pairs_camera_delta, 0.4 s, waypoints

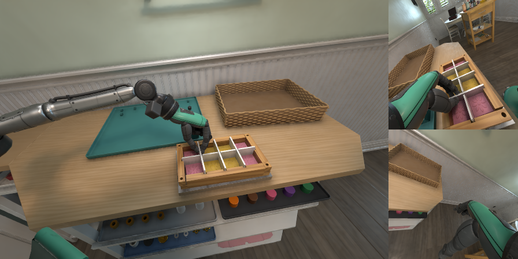R 476 -18 112, 7 77 63, 39 -60 70, 96, tips 15 -12 123, 21 106 124, 4 106 125, -13 107 122, -28 104 102. L 16 57 437, 17 89 43, -97 24 -10, 0, tips 15 -39 124, 24 -52 125, 7 -54 125, -11 -43 56, -22 -42 51. Base. Head 23 29. Camera 386, -8 -77 -63

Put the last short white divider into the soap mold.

R: position x=+0 y=+0 z=+1 rotation rx=-0.2 ry=+0.1 rz=-0.1 | L: position x=+0 y=+2 z=+2 rotation rx=+0.0 ry=+0.0 rz=+0.0 thumb thumb_x=+1 thumb_y=-11 thumb_z=-4 index index_x=-2 index_y=+7 index_z=-3 middle middle_x=-1 middle_y=+4 middle_z=-2 ring ring_x=+0 ring_y=+0 ring_z=+0 little little_x=+1 little_y=+1 little_z=+0 | base forward=+0 left=+0 turn_left=+0.1 | head pan=+0.2 tilt=+0.0
